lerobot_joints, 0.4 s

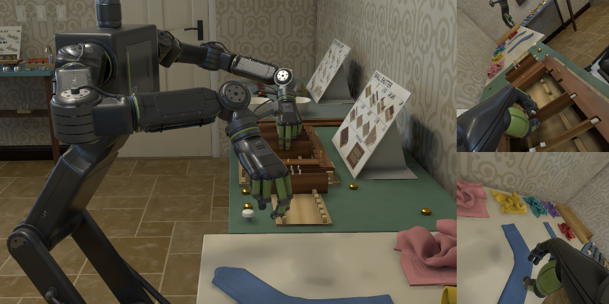R joints 74 64 -75 100 -133 82 -103, 537 -398 156, 0 0 -100, 77 -64 0, 32, tips 15 24 124, 24 70 125, 6 70 125, -10 40 67, -21 39 59. L joints 50 72 -63 89 115 -61 -72, 434 348 56, 2 -2 -100, -28 96 -2, 4, tips 15 -38 124, 24 -56 125, 6 -57 125, -10 -43 56, -22 -41 51. Torso joints 436. Base. Camera 737 -1396 588, -26 92 -30, 96 27 -2
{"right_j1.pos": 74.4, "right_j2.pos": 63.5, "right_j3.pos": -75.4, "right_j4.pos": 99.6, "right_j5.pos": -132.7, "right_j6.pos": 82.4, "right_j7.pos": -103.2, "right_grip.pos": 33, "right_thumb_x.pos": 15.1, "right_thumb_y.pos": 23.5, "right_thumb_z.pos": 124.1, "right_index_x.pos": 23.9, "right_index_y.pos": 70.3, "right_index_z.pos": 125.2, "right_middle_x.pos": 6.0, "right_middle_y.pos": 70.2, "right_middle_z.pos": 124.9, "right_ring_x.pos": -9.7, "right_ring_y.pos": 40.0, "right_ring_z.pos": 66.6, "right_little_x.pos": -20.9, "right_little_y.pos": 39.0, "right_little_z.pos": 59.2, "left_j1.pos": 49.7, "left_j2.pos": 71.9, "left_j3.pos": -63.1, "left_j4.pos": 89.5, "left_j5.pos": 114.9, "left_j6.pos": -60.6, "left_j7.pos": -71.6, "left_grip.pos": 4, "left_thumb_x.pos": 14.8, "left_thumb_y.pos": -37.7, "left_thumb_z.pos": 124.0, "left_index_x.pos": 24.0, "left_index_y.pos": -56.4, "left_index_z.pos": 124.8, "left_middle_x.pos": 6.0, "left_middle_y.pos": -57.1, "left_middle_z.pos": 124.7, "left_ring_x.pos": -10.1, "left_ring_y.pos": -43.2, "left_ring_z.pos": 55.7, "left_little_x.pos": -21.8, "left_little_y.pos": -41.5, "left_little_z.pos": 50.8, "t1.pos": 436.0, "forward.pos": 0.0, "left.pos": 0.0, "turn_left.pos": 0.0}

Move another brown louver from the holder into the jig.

{"right_j1.pos": 74.4, "right_j2.pos": 63.6, "right_j3.pos": -75.4, "right_j4.pos": 99.6, "right_j5.pos": -132.7, "right_j6.pos": 82.4, "right_j7.pos": -103.2, "right_grip.pos": 33, "right_thumb_x.pos": 15.2, "right_thumb_y.pos": 23.5, "right_thumb_z.pos": 124.1, "right_index_x.pos": 23.9, "right_index_y.pos": 70.4, "right_index_z.pos": 124.9, "right_middle_x.pos": 6.0, "right_middle_y.pos": 70.4, "right_middle_z.pos": 125.0, "right_ring_x.pos": -9.7, "right_ring_y.pos": 40.0, "right_ring_z.pos": 66.7, "right_little_x.pos": -21.5, "right_little_y.pos": 39.0, "right_little_z.pos": 58.9, "left_j1.pos": 49.7, "left_j2.pos": 71.9, "left_j3.pos": -63.1, "left_j4.pos": 89.5, "left_j5.pos": 114.9, "left_j6.pos": -60.6, "left_j7.pos": -71.6, "left_grip.pos": 10, "left_thumb_x.pos": 14.8, "left_thumb_y.pos": -34.0, "left_thumb_z.pos": 124.0, "left_index_x.pos": 24.0, "left_index_y.pos": -59.7, "left_index_z.pos": 124.8, "left_middle_x.pos": 6.2, "left_middle_y.pos": -60.8, "left_middle_z.pos": 124.8, "left_ring_x.pos": -10.2, "left_ring_y.pos": -43.5, "left_ring_z.pos": 55.5, "left_little_x.pos": -21.4, "left_little_y.pos": -41.5, "left_little_z.pos": 50.8, "t1.pos": 436.0, "forward.pos": 0.0, "left.pos": 0.0, "turn_left.pos": 0.0}
